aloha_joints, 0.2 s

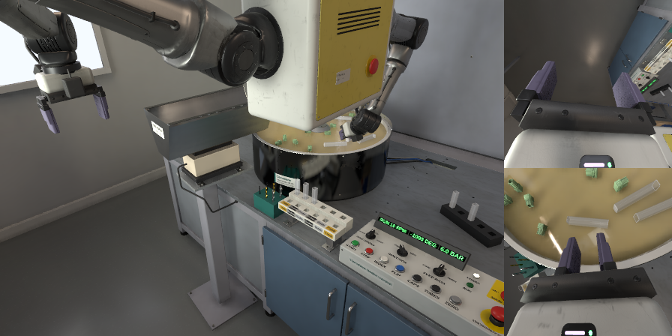R joints 25 84 -107 118 -39 -69 -35, 211 -514 306, 69 -38 -62, -49 -87 0, 29. L joints 10 117 -19 132 105 -67 32, 313 437 634, 0 0 -100, 0 -100 0, 94. Torso joints 606. Base. Camera -438 622 858, 65 -59 -48, -69 -72 -6
[0.179, 2.041, -0.338, 2.309, 1.841, -1.169, 0.561, 1.00, 0.429, 1.470, -1.870, 2.067, -0.683, -1.198, -0.605, 0.31, 0.606, 0.000, 0.000, 0.000]

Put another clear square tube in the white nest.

[0.178, 2.041, -0.338, 2.309, 1.841, -1.169, 0.561, 1.00, 0.470, 1.468, -1.782, 2.049, -0.274, -1.285, -0.535, 0.31, 0.606, 0.000, 0.000, 0.000]
